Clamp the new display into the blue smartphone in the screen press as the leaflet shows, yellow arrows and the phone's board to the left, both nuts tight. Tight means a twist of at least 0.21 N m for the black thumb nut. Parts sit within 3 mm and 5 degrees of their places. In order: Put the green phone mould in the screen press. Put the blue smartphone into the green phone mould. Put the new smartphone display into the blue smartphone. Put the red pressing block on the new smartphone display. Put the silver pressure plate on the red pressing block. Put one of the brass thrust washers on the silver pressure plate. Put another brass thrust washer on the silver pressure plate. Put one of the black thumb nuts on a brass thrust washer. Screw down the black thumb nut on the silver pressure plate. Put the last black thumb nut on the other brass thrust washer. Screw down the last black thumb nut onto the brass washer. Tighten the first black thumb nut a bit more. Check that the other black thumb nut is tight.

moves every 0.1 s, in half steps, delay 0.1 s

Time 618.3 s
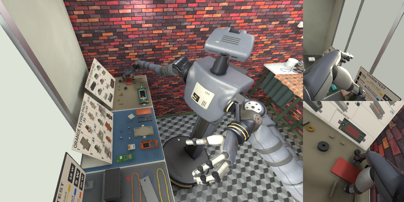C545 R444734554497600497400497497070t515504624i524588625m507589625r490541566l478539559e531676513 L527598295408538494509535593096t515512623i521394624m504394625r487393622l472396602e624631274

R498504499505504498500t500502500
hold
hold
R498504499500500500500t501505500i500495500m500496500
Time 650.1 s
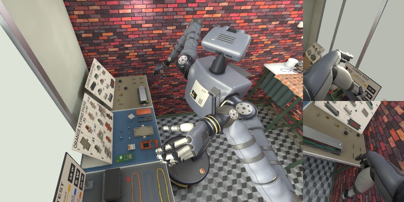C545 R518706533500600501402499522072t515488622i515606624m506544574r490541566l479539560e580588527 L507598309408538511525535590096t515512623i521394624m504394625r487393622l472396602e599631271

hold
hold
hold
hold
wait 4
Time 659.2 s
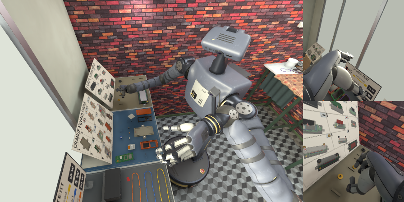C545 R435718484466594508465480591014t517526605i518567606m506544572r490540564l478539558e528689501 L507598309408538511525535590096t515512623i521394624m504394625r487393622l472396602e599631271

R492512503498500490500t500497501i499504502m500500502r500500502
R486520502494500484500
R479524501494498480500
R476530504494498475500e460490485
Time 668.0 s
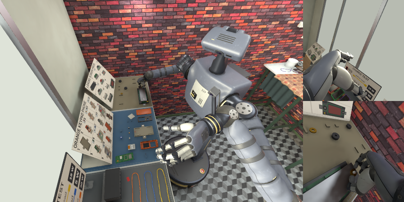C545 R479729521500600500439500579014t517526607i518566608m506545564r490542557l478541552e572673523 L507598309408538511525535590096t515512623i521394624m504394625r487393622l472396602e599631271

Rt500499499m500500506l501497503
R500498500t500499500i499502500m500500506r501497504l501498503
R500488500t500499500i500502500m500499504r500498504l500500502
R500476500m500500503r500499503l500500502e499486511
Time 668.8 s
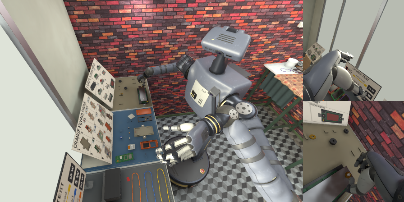C545 R478718521498600501438498578020t517523607i517571608m506544574r490540565l479538558e572670525 L507598309408538511525535590096t515512623i521394624m504394625r487393622l472396602e599632271

R469468485515480519500r500500501l500501501
R464482483517478519500r500500501e498494504
R459490480515476519500e491494505
R453492477515472516500e484496506
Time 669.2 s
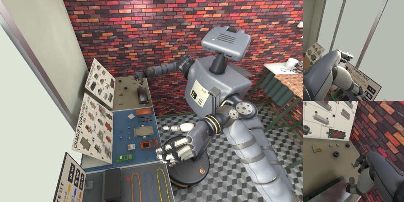C545 R470712518483598511428480567020t517523607i517571608m506544574r490540566l479539559e572669526 L507598309408538511525535590096t515512623i521394624m504394625r487393622l472396602e599631271

R445492476513468511500e470492512
R440494473511466505500e458484518
R437500474508466502500e451478519
R437504474506466501500e449476518
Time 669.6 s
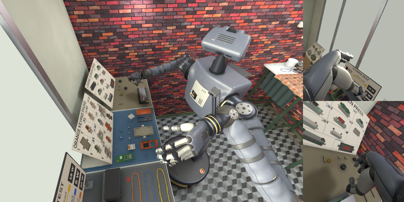C545 R457710512474595515416470545020t517523607i517571608m506544574r490540566l479539560e566667528 L507598309408538511525535590096t515512623i521394624m504394625r487393622l472396602e599632271

R439510475506466501500e446474516
R439514475506466501500
R446518478508470502500
R460520483507478503500
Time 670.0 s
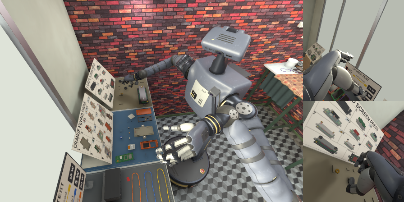C545 R444713506470595513407468520020t517523607i517571608m506544574r490540566l479539560e553661532 L507598309408538511525535590096t515512623i521394624m504394625r487393622l472396602e599632271

R475524488503486504500
R486522493501490503500
R495514497502496501500
hold
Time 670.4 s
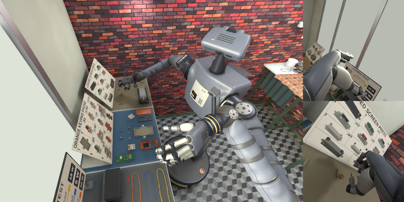C545 R438718504467594513406466510020t517523607i517571608m506544574r490540566l479539560e547662531 L507598309408538511525535590096t515512623i521394624m504394625r487393622l472396602e599632271

hold
hold
R493510501496500494500
R487518505494500486500
R481524507493500481500
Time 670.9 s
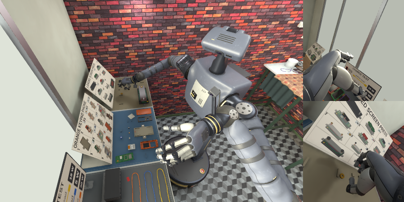C545 R438719504469594512406468510020t517523607i517571608m506544574r490540566l479539560e546661531 L507598309408538511525535590096t515512623i521394624m504394625r487393622l472396602e599632271

R479530507491500478500e441452507
R476532508488500474500e430448502
R475534510489500472500
R479536512492500476500
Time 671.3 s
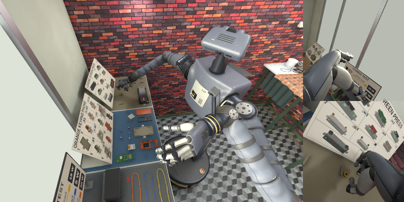C545 R433727506488599504401488512020t517523607i517571608m506544574r490540566l479539560e529651531 L507598309408538511525535590096t515512623i521394624m504394625r487393622l472396602e599632271

R481538511493500481500
R491542505494500488500
R498540499
R501530498
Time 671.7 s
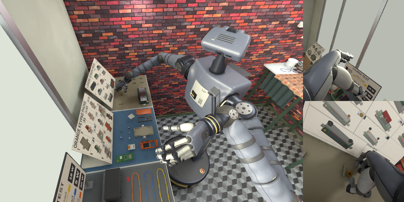C545 R430735507501600500401501512020t517523607i517571608m506544574r490540566l479539560e525656527 L507598309408538511525535590096t515512623i521394624m504394625r487393622l472396602e599632271

R501518498
hold
R500502500
hold
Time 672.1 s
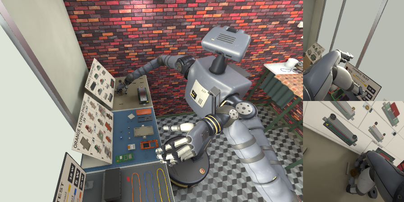C545 R430739507500600500401500512020t517523607i517571608m506544574r490540566l479539560e525659526 L507598309408538511525535590096t515512623i521394624m504394625r487393622l472396602e599632271

hold
Rt501505500i500495500
hold
Ri501495500
Ri501495500
Rt500502499i501495500
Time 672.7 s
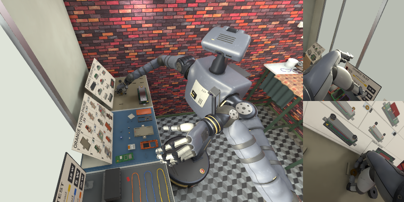C545 R430739507500600500401500512013t517527607i517566608m506543574r490540566l479539560e525659526 L507598309408538511525535590096t515512623i521394624m504394625r487393622l472396602e599632271

Ri500495500
Rt500503500i500495500
Rt500503500i500495500
Rt500501499i500499499
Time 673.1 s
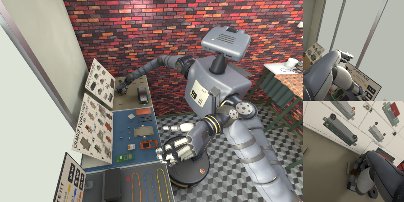C545 R430739507500600500401500512008t517529606i518561608m506543574r490540566l479539560e525659526 L507598309408538511525535590096t515512623i521394624m504394625r487393622l472396602e599632271

Rt501503498i501497498m500500498r500501498l500500498
Rm500500497r500500497
Rt501504498i501495498m500500497r500500497l501500497
Rt500504498m500500497r500500497
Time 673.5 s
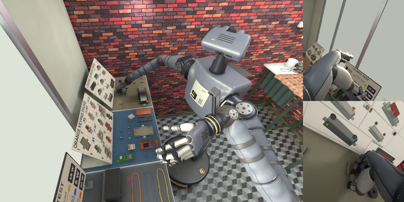C545 R431739507500600500401500512007t518530606i518561608m506543572r490540564l479539558e525659526 L507598309408538511525535590096t515512623i521394624m504394625r487393622l472396602e599632271

R500500500m500500497r500500497l501501498
R499498502m500500497r500500497l500500498
R499496502
R500494500t500503498m500500497r500500497l500500498
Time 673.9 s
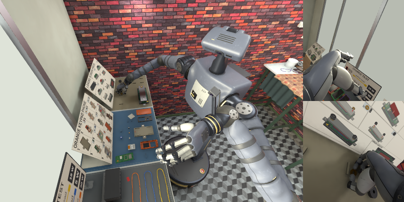C545 R430738507500600500401500512007t518531607i518561608m506544568r490540560l479540555e525658527 L507598309408538511525535590096t515512623i521394624m504394625r487393622l472396602e599632271

R500494500
R500484500
R501466498m500501498r500501499l500501498
R500446500
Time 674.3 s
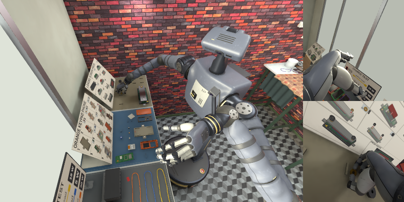C545 R431736507500600500401500512007t518531607i518561608m506544565r490540558l479540553e525655528 L507598309408538511525535590096t515512623i521394624m504394625r487393622l472396602e599632271

R499430502
R504426500501498503500r499501499l500501500e490402522
R512430493502494505500e465352512
R518436486502492505500e453326491
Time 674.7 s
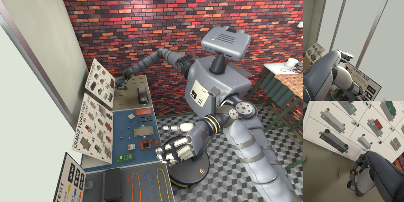C545 R431723507499600500401499512007t518531607i518561608m506545564r490541557l478541552e524642532 L507598309408538511525535590096t515512623i521394624m504394625r487393622l472396602e599631271

R531450482505488509500
R551468473506482514500
R563476471507478517500
R572482466508474515500
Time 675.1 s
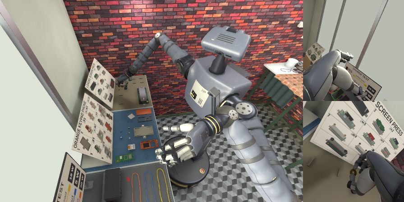C545 R437712503491599504400490501007t518531607i518561608m506545564r490542557l478542552e519613530 L507598308408538511525535590096t515512623i521394624m504394625r487393622l472396602e599631271

R579486460508470511500
R581490457507466503500
R582496455505464498500
R584504454505464494500
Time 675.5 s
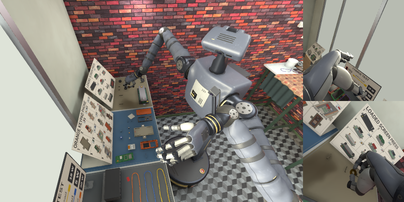C545 R454708495481598507404483478007t518531607i518561608m506545564r490542557l478542552e527605531 L507598309408538511525535590096t515512623i521394624m504394625r487393622l472396602e599631271

R581510457503466490500
R575516461499468484500
R568520464498470481500
R562524468496472480500
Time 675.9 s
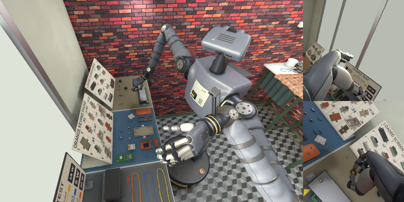C545 R474710484488599504413491451007t518531607i518561608m506545564r490542557l478542552e530600532 L507598309408538511525535590096t515512623i521394624m504394625r487393622l472396602e599631271

R551530472495478482500
R534542481495486487500
R519546489497492492500
R507538495
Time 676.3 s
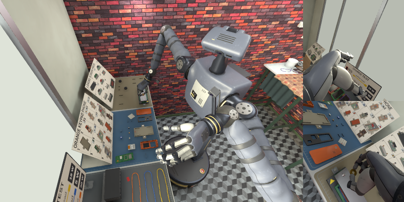C545 R484717479498600500420499440007t518531607i518561608m506545564r490542557l478542552e529604532 L507598309408538511525535590096t515512623i521394624m504394625r487393622l472396602e599631271

R502526501500498500500
R500512500
R500502500500500500500
hold
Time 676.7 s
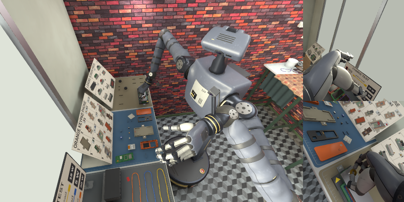C545 R485723479499600500421499438007t518531607i518561608m506545564r490542557l478542552e527610533 L507598309408538511525535590096t515512623i521394624m504394625r487393622l472396602e599631271

hold
R500502500
R498504499
R498508499
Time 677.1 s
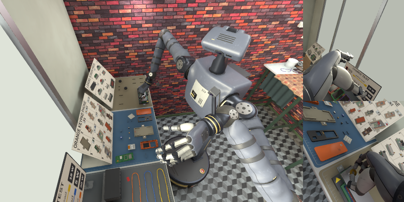C545 R485723479500600500421500438007t518531607i518561608m506545564r490542557l478542552e527610533 L507598309408538511525535590096t515512623i521394624m504394625r487393622l472396602e599631271

R498508499
R498506499
R498504499
hold
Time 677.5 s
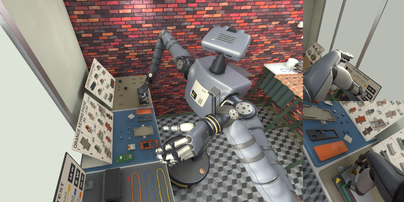C545 R484725478500600500421500438007t518531607i518561608m506545564r490542557l478542552e527611533 L507598309408538511525535590096t515512623i521394624m504394625r487393622l472396602e599631271

R503502499
hold
R502500501t499503498r500501499
R499502502
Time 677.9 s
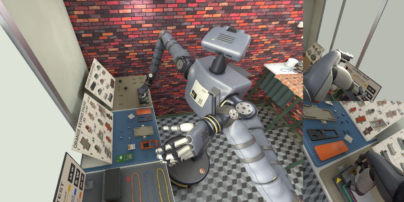C545 R485725478500600500421500438007t518531607i518561608m506545564r490542557l478542552e527612533 L507598309408538511525535590096t515512623i521394624m504394625r487393622l472396602e599631271

hold
R498502499
R500502500
R502502501
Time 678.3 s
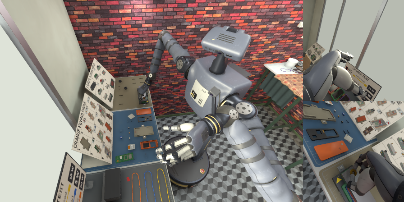C545 R484726478500600500421500438007t518531607i518561608m506545564r490543556l478542552e526612533 L507598309408538511525535590096t515512623i521394624m504394625r487393622l472396602e599631271

R500506500
R500508500
R500508500
R500508500
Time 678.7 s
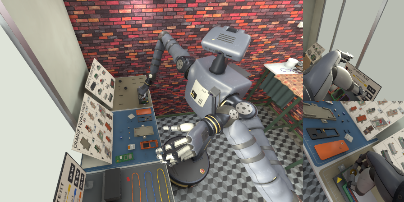C545 R485727478500600500421500438007t518531607i518562608m506545564r490543556l478542552e526613533 L507598309408538511525535590096t515512623i521394624m504394625r487393622l472396602e599631271

R502508501
R500506500
hold
hold
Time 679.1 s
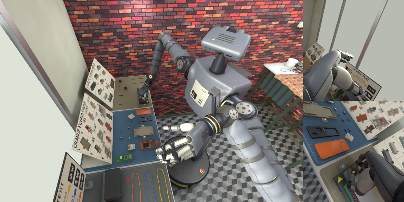C545 R484729478500600500421500438007t518531607i518562608m506545564r490543556l478542552e526615533 L507598309408538511525535590096t515512623i521394624m504394625r487393622l472396602e599631271

R500500500i500496498
R500498500t500501499i500498499
Rt500499500i500501500
Rt500498500i500502500
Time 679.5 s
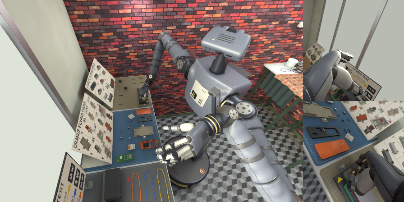C545 R485728478500600500421500438007t518531607i518562608m506545564r490543556l478542552e526615533 L507598309408538511525535590096t515512623i521394624m504394625r487393622l472396602e599631271

Rt500496501i500504500
Rt499495500i499507500m500499504r500499502l500499502
Ri499505500m500500506r500498506l501498505
Rm500500506l500499504
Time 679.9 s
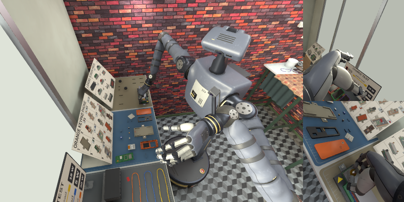C545 R484728478500600500421500438016t517525607i517568608m506544568r490541559l478540554e526615533 L507598309408538511525535590096t515512623i521394624m504394625r487393622l472396602e599631271

R500498500m500500506l500500503
R500490500r500500502l500500502
R500478500r500500502
R503460499m500500501r500500502
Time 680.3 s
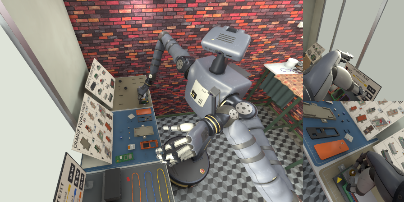C545 R484726478500600500421500438016t517525607i517569608m506544573r490541563l478540557e526612533 L507598309408538511525535590096t515512623i521394624m504394625r487393622l472396602e599631271

R503448499m500500501r500500502l501500501e507448490
R500448500r500500502
R500458500l500500501
R498476499l500499501
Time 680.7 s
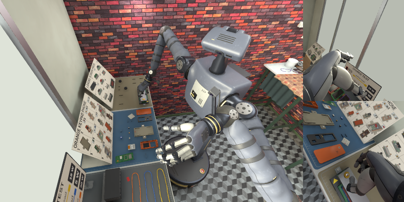C545 R485716478500600500421500438016t517525607i517569608m506544574r490540565l479540558e528604532 L507598309408538511525535590096t515512623i521394624m504394625r487393622l472396602e599632271

hold
hold
hold
hold
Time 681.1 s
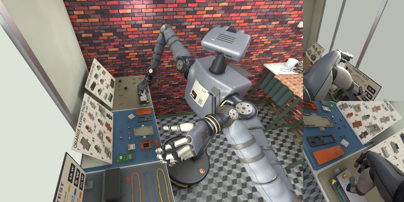C545 R485715478500600500421500438016t517525607i517569608m506544574r490540566l478539559e529601531 L507598309408538511525535590096t515512623i521394624m504394625r487393622l472396602e599632271

Rt501498504i500504505m500500504
Rt501489513i501515515m499502521
Rt500475517i504528516m498523542
Rt499469511i506529508m500555543
Rt499477503i505516501m501552526
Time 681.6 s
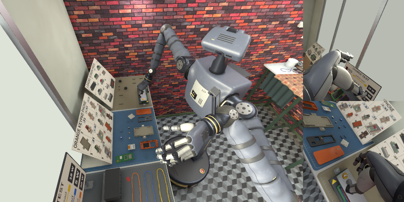C545 R485715478500600500421500438053t517506623i519593625m505555610r490540566l478539559e529601531 L507598309408538511525535590096t515512623i521394624m504394625r487393622l472396602e599632271

Rt498489499i503505500m502535507
Rt498495499i502503500m501516500
Ri501503500
Rm500504500
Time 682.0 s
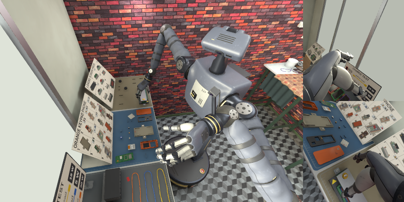C545 R485715478500600500421500438096t515489623i523604625m506602625r490540566l478539559e529601531 L507598309408538511525535590096t515512623i521394624m504394625r487393622l472396602e599632271

hold
hold
hold
R495498496499500502500
R481494484498500508500
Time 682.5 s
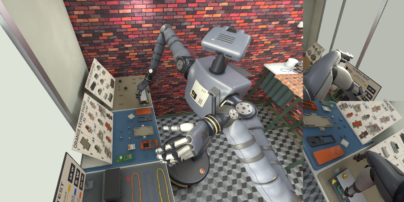C545 R484714478500600500421499438096t515488623i524604625m506606625r490540566l478539559e529601531 L507598309408538511525535590096t515512623i521394624m504394625r487393622l472396602e599632271

R461486470496500513500
R442478454495502520500
R426466442494504526500
R417454433491508531500e486550506
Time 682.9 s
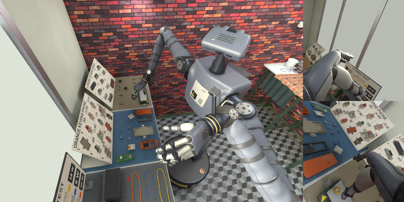C545 R474711470487599497421488439096t515488623i524604625m506606625r490540566l478539559e527604531 L507598309408538511525535590096t515512623i521394624m504394625r487393622l472396602e599632271

R411442431491512533500e488564507
R412430433491514533500e483564503
R416422439492518530500
R422416449492524525500
